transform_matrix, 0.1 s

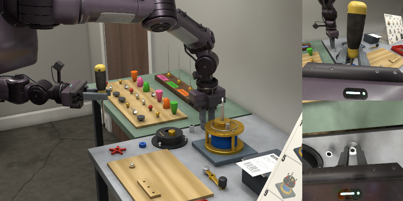R 598 -324 17, 0 0 -100, 90 -44 0, 17. L 332 -137 162, 50 -87 0, -87 -50 0, 23. Base. Camera -629 -1207 693, 69 63 -36, 67 -75 -4
right matrix: 0.437 0.899 -0.001 0.598 0.899 -0.437 -0.002 -0.324 -0.002 0.000 -1.000 0.017; gripper: 0.017
left matrix: -0.004 -0.865 0.501 0.332 0.001 -0.501 -0.865 -0.137 1.000 -0.003 0.003 0.162; gripper: 0.023
base: 0.000 0.000 0.000

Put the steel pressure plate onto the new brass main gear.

right matrix: 0.437 0.899 -0.001 0.598 0.899 -0.437 -0.002 -0.323 -0.002 0.000 -1.000 0.022; gripper: 0.000
left matrix: -0.004 -0.865 0.501 0.332 0.002 -0.501 -0.865 -0.137 1.000 -0.002 0.003 0.162; gripper: 0.000
